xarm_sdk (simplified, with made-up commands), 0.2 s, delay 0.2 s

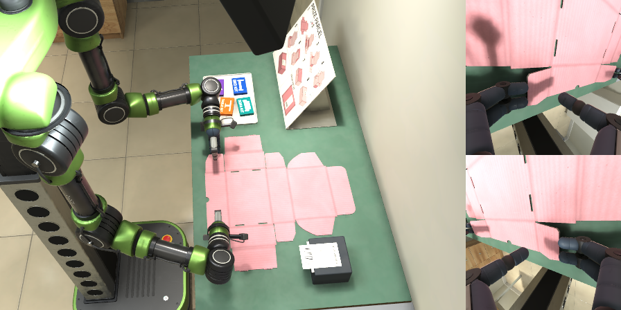R 406 -155 41, 1 53 -85, 1 -85 -53, 41, tips 0 -29 129, 12 29 130, -12 29 130. L 404 145 40, 1 -53 -85, 1 -85 53, 41, tips 0 29 129, 12 -29 130, -12 -29 130. Base. Camera 448 -878 1434, 1 59 -80, 100 -6 -3
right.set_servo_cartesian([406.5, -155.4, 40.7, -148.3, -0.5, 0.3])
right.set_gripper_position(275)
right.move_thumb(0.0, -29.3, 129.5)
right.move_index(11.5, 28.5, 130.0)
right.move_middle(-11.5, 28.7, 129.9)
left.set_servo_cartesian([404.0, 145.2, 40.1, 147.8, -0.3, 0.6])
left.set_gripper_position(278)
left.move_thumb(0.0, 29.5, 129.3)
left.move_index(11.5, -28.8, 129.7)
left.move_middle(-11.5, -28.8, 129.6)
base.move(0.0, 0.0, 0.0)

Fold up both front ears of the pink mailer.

right.set_servo_cartesian([403.5, -125.7, 64.7, -139.6, -2.5, 0.3])
right.set_gripper_position(242)
right.move_thumb(0.0, -29.0, 129.4)
right.move_index(11.5, 24.3, 130.1)
right.move_middle(-11.5, 23.2, 129.3)
left.set_servo_cartesian([402.4, 115.7, 64.5, 139.5, -2.5, 0.5])
left.set_gripper_position(241)
left.move_thumb(0.0, 29.9, 129.2)
left.move_index(11.5, -23.1, 130.5)
left.move_middle(-11.5, -23.9, 130.2)
base.move(0.0, 0.1, 0.0)
